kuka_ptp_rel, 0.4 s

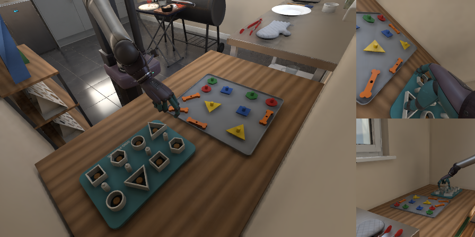R joints 47 25 34 95 13 34 -45, 579 -106 116, 0 0 -100, 95 30 0, 82, tips 15 -1 124, 23 95 126, 6 97 125, -10 40 66, -21 39 59. Torso joints 536. Base. Camera 1000 -356 564, -56 41 -72, 64 77 -7

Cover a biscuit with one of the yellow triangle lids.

PTP_REL {A1 -9.53, A2 -1.61, A3 -3.44, A4 1.81, A5 -3.73, A6 -3.79, A7 10.57}
GRIP(47.9)
SET_thumb({thumb_x 0.1, thumb_y 13.9, thumb_z 0.5})
SET_index({index_x -0.1, index_y -13.3, index_z 0.0})
SET_middle({middle_x -0.1, middle_y -14.2, middle_z 0.1})
